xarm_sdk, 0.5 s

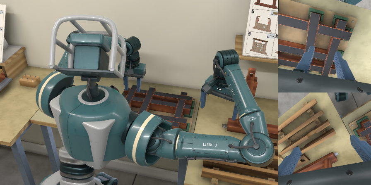R 310 -333 233, 0 0 -100, 0 100 0, 110. L 333 71 160, 0 1 -100, -35 94 1, 44. Base. Camera -558 -625 948, 65 48 -58, 58 -81 -2
right.set_servo_cartesian([310.1, -333.1, 233.4, 180.0, 0.0, -180.0])
right.set_gripper_position(850)
left.set_servo_cartesian([332.6, 70.6, 159.7, 179.6, 0.1, -159.5])
left.set_gripper_position(343)
base.move(0.0, 0.0, 0.0)

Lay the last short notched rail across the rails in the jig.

finish()
